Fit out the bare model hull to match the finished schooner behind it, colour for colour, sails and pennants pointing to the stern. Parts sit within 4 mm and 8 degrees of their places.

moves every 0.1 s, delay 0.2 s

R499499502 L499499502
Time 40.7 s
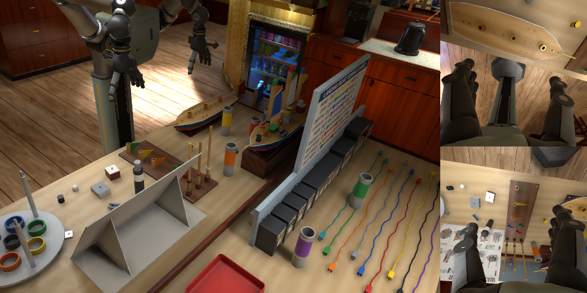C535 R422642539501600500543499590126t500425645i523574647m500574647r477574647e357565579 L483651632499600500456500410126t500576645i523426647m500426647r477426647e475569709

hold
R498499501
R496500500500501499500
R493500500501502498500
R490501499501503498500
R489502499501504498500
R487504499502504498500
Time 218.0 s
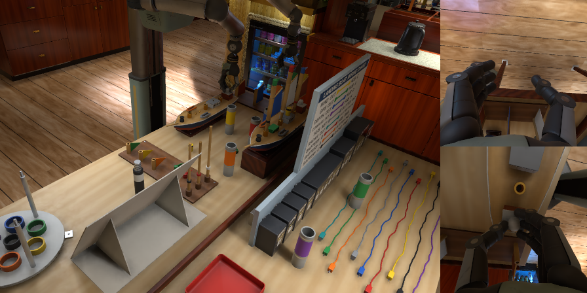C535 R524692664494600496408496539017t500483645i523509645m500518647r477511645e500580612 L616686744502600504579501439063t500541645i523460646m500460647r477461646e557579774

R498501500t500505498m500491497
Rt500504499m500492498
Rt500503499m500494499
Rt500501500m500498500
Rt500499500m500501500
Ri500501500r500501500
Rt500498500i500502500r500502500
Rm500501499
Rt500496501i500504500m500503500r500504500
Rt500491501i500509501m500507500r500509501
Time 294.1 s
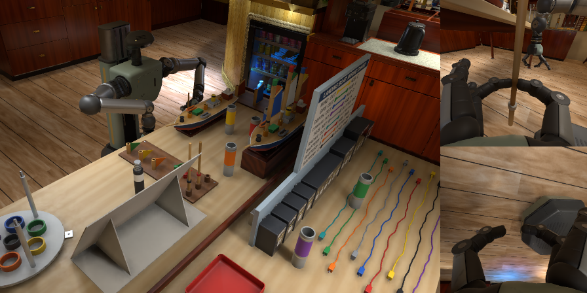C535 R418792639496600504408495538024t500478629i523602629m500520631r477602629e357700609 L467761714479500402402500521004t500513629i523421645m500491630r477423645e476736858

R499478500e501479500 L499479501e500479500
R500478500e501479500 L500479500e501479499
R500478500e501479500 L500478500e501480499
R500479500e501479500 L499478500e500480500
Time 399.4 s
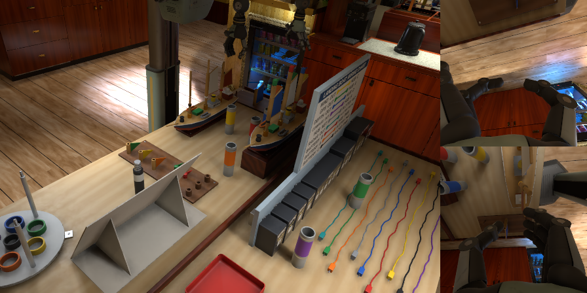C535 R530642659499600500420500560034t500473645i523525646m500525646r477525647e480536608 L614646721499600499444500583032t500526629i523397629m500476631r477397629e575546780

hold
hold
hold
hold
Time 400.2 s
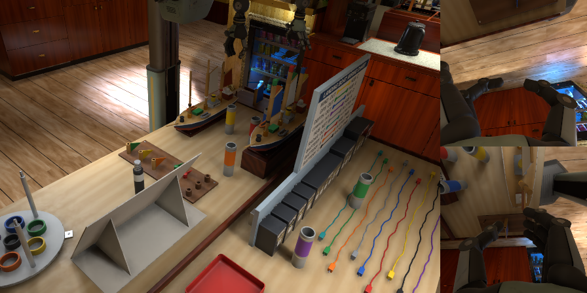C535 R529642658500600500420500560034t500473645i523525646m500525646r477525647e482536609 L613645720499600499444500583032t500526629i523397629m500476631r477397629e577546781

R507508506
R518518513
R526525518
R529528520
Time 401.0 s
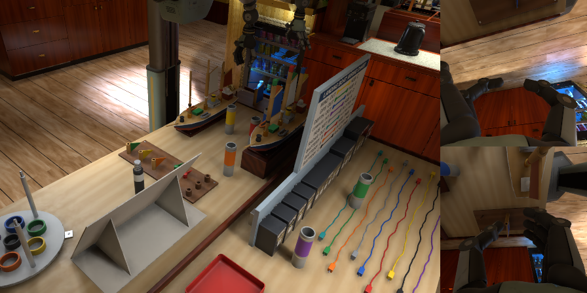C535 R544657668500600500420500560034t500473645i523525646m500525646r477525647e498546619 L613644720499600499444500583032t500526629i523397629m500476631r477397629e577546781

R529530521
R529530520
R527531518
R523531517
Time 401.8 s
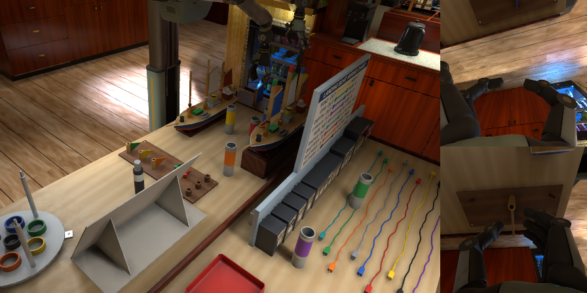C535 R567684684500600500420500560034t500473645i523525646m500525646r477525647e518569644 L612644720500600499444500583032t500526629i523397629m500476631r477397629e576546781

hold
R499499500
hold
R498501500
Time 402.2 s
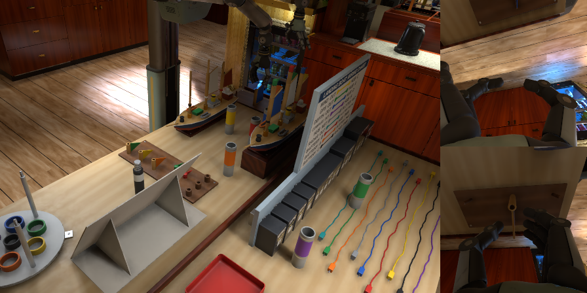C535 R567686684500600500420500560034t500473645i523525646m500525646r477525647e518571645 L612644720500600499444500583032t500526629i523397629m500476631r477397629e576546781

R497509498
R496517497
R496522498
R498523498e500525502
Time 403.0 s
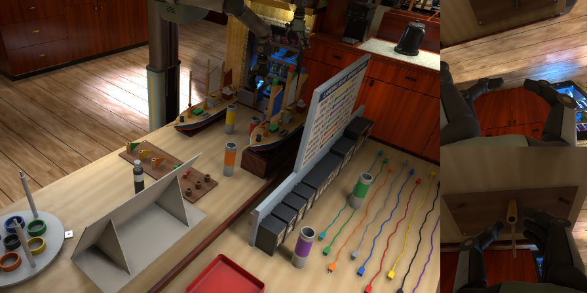C535 R567698684500600500420500560034t500473645i523525646m500525646r477525647e518582646 L612644720500600499444500583032t500526629i523397629m500476631r477397629e576546781

R498499500
hold
Rt500501500i500499500m500499500r500498500
R498499499500498500500r500499500
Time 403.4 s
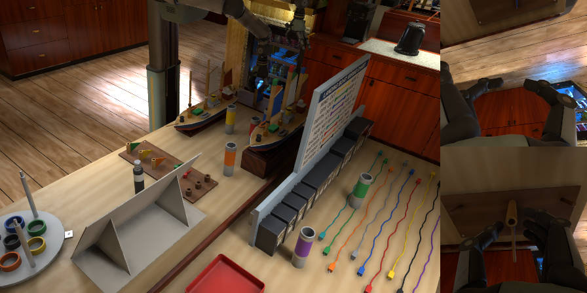C535 R567700684500600500421500561034t500473645i523525646m500525646r477525647e518584646 L612644720500600499444500583032t500526629i523397629m500476631r477397629e576546781

R498499499500497500500t500505499i500498500m500498500r500497499
Rt500502500i500498500m500498500r500497500
Rt500504500i500496500m500496500r500495500
Rt500504500i500496500m500496500
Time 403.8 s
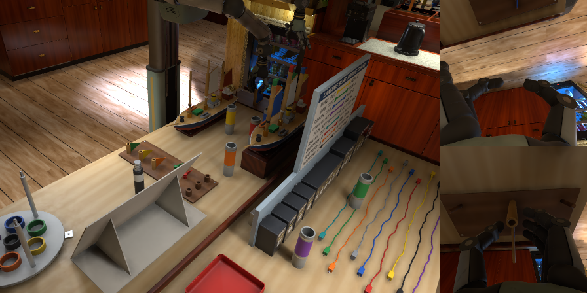C535 R566700684500600500419500559031t500475644i523524646m500523646r477523646e518584646 L612644720500600499444500583032t500526629i523397629m500476631r477397629e577546781

Ri500496500m500496500r500495500
Rt500504500i500496500m500496500r500495500
Rt500504500i500496500m500496500r500495500
Ri500496500m500496500r500495500
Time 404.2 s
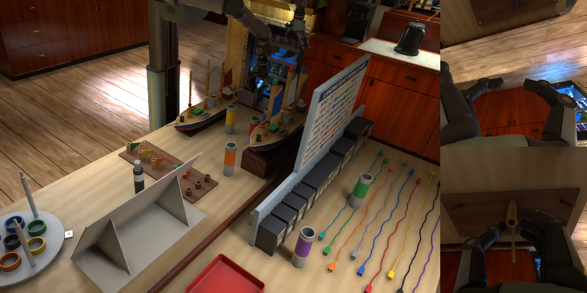C535 R566700684500600500419500559023t500479644i523520646m500519646r477518647e518583646 L612644720500600499444500583032t500526629i523397629m500476631r477397629e577546781

Rt500504500i500496500m500496500r500495500
Rt500504500i500496500m500496500r500495500
Ri500496500m500496500r500495500
Rt500504500i500496500m500496500r500495500
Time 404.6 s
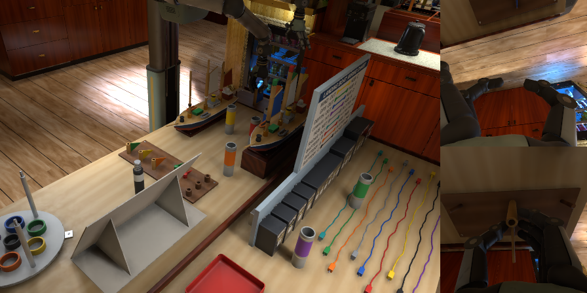C535 R566700684500600500419500559014t500482644i523515646m500515646r477513647e518583646 L612644720500600499444500583032t500526629i523397629m500476631r477397629e577546781

Rt500504500i500496500m500495500r500495500
Ri500496500m500495500r500495500
Rt500504501i500498500m500495500
Rt500499500i500501500m500495500
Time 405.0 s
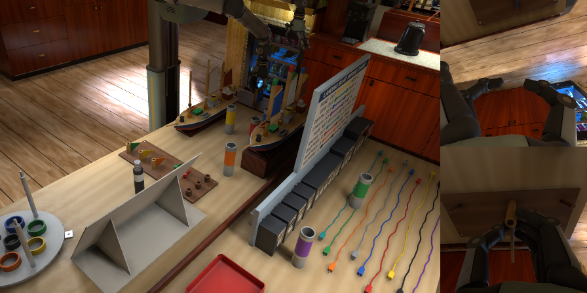C535 R566700684500600500419500559006t500486644i523511647m500510646r477507647e518583646 L612644720500600499444500583032t500526629i523397629m500476631r477397629e577546781

Rt500502499i500498499m500500499r500498499
Rt500506497i500496498m500499499r500496498
Rt500510496i500493498m500498498r500495498
Rt500510496m500497499
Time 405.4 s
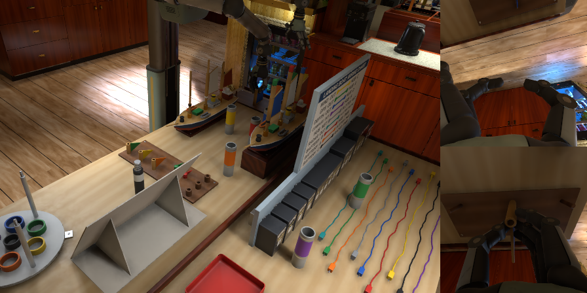C535 R566700684500600500419500559002t500487645i523511647m500506646r477505647e518583646 L612644720500600499444500583032t500526629i523397629m500476631r477397629e577546781

Ri500493498r500495498
Rt500509496m500497499
R498497500
R498487499
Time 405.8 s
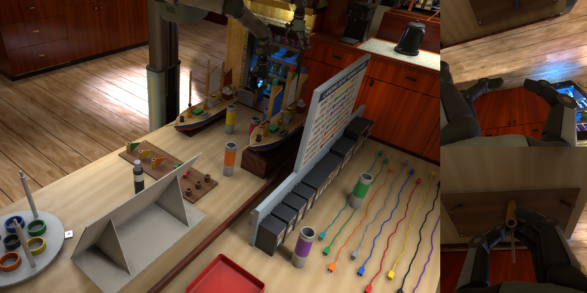C535 R566700684500600500419500559000t500489644i523510647m500506646r477505647e518584646 L612644720500600499444500583032t500526629i523397629m500476631r477397629e577546781

R499477499
R499470499
R498468498
R496469491
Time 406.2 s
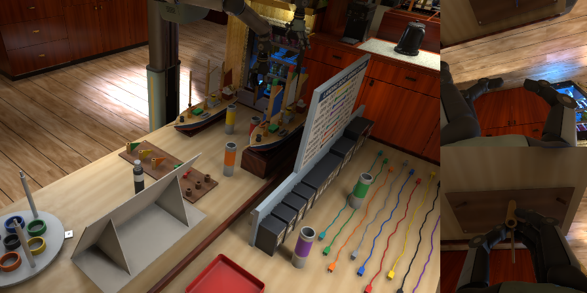C535 R566693684500600500419500559000t500489644i523510647m500506646r477504647e518580645 L612644720500600499444500583032t500526629i523397629m500476631r477397629e577546781

R495472482
R494469473
R493464469
R493461468
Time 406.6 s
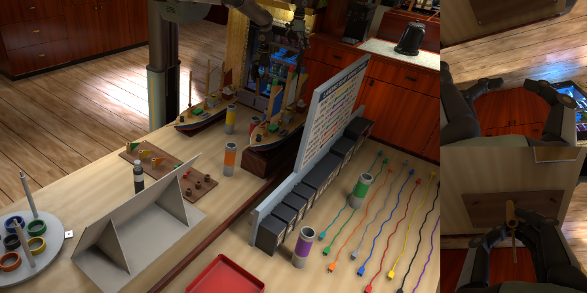C535 R566680678500600500419500559000t500489644i523510647m500506646r477504647e516571639 L612644720499600499444500583032t500526629i523397629m500476631r477397629e577546781

R492461468e483472479
R493461468e482472481
R493466470e483477484
R494480475
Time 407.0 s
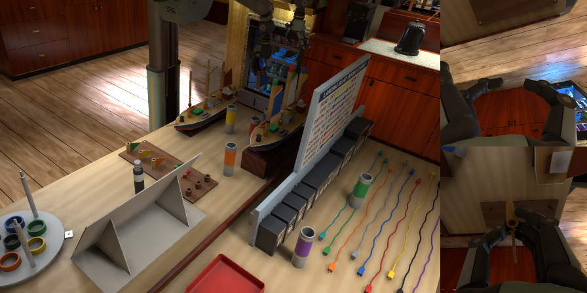C535 R563664664500600500419500559000t500489644i523510647m500506646r477504647e509559627 L612644720500600499444500583032t500526629i523397629m500476631r477397629e577546781

R495493480
R497498488
R498499496
hold
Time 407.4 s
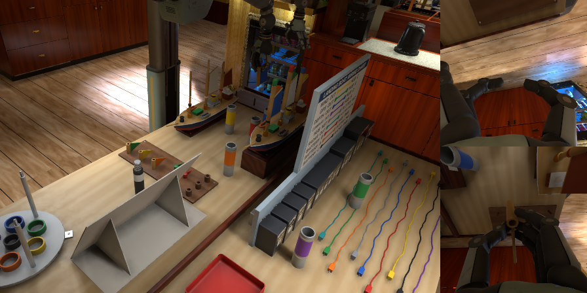C535 R562656654500600500419500559000t500489644i523510647m500506646r477504647e502552621 L612644720500600499444500583032t500526629i523397629m500476631r477397629e576546781

hold
hold
hold
B498494500
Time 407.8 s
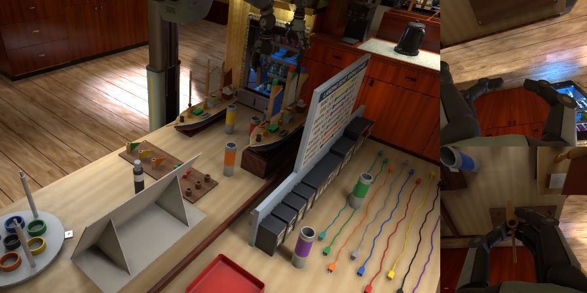C535 R562656654500600500419500559000t500489644i523510647m500506646r477504647e502552621 L612644720500600499444500583032t500526629i523397629m500476631r477397629e576546781

B495482500
B491469501
B487459501
B484450500
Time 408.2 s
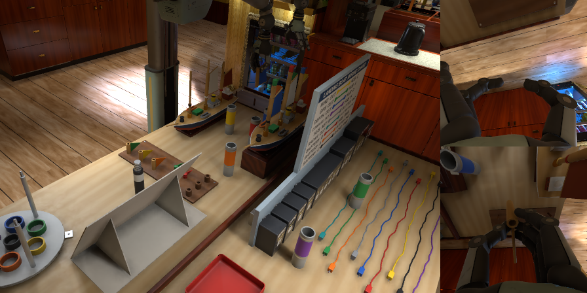C535 R559657652499600500419500558000t500489644i523510647m500506646r477504647e499552618 L610645717499600499444500583032t500526629i523397629m500476631r477397629e574546779

B482443500
B481440500
Ri500492497m500496499 B481440500
B483444500
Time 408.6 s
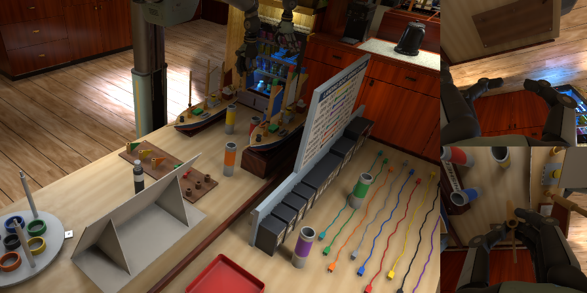C535 R542656636500600500419500558000t500489644i523510647m500506646r477504647e483552603 L593644702500600499444500583032t500526629i523397629m500476631r477397629e558546764

B484449500
B487458500
B490467500
B494479500
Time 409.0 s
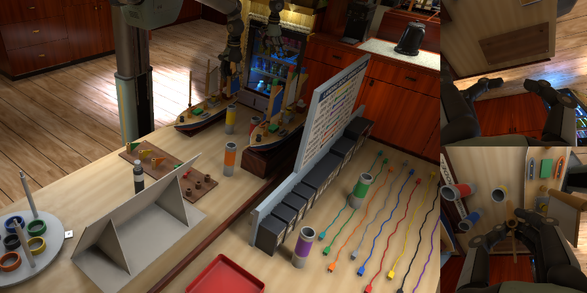C535 R521656617500600500419500558000t500489644i523510647m500505646r477504647e464552586 L572644683500600500444500583032t500526629i523397629m500476631r477397629e539546747

B497491500
hold
hold
hold
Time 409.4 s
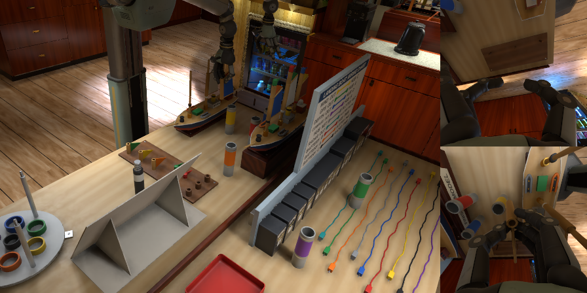C535 R515656611500600501419500558000t500489644i523510647m500505646r477504647e457552579 L566644677500600500444500583032t500526629i523397629m500476631r477397629e531546740

hold
hold
hold
hold
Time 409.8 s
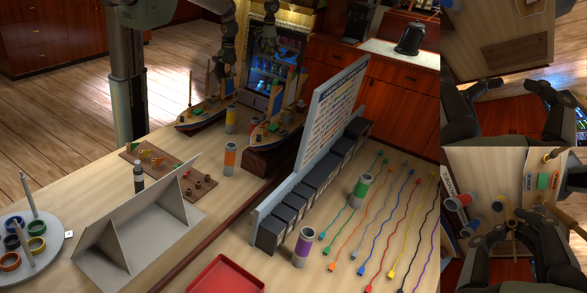C535 R516656613500600500419500558000t500489644i523510647m500505646r477504647e457552579 L567645679499600499444500583032t500526629i523397629m500476631r477397629e531546740

hold
hold
R491485500
R481470500501500501500
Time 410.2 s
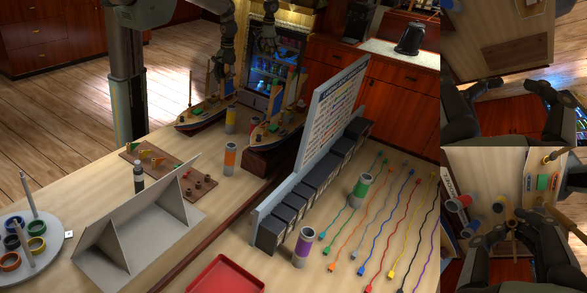C535 R516656612500600500419500558000t500489644i523510647m500505646r477504647e457552579 L567644678500600499444500583032t500526629i523397629m500476631r477397629e531546740

R474459499502500502500
R470454499502501502500
R469452500502501502500e475471492
R470452501502500503500e473463499
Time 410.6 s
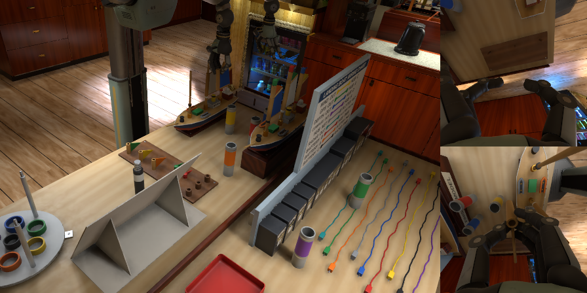C535 R508643612498600502419498558000t500489644i523510647m500505646r477504647e451546576 L567644679500600499444500583032t500526629i523397629m500476631r477397629e531546740

R470452501502500503500e472465500 L499499500
R469454501501500503500e470467501
R465464500501500503500e469472500
R463477500502501503500e472483495
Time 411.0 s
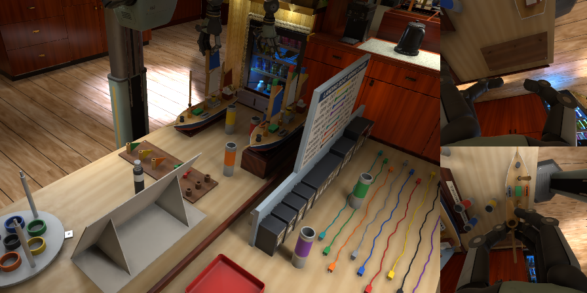C535 R495622613496600504419494559000t500489644i523510647m500505646r477504647e438531573 L567644679499600499444500583032t500526629i523397629m500476631r477397629e531546740

R474500500
R488518500
R497517500
R500506500
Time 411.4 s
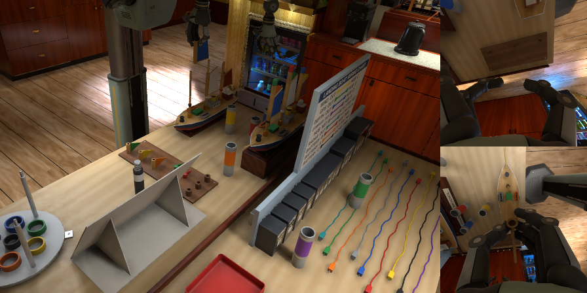C535 R484616613493600505420491559000t500489644i523510647m500505646r477504647e426524570 L566644679500600499444500583032t500526629i523397629m500476631r477397629e531546740

hold
hold
Rt500508497m500496498
hold
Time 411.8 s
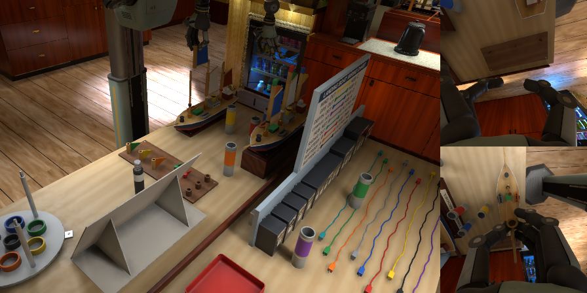C535 R483620612492600506420490559000t500489644i523510647m500505646r477504647e427526569 L567644678499600499444500583032t500526629i523397629m500476631r477397629e531546740

hold
R498500499
hold
hold
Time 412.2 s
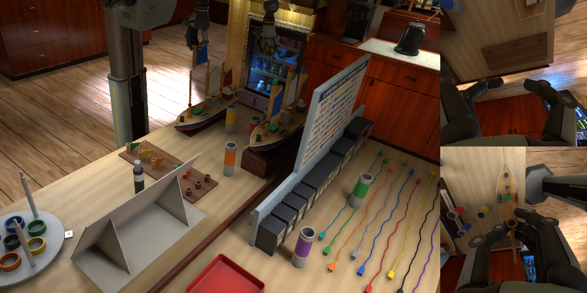C535 R483620612492600506420491559000t500488644i523510647m500505646r477504647e427526569 L567644678500600499444500583032t500526629i523397629m500476631r477397629e531546740

hold
R494500496
R491501492500500499500
R491502491501500499500
R493502493
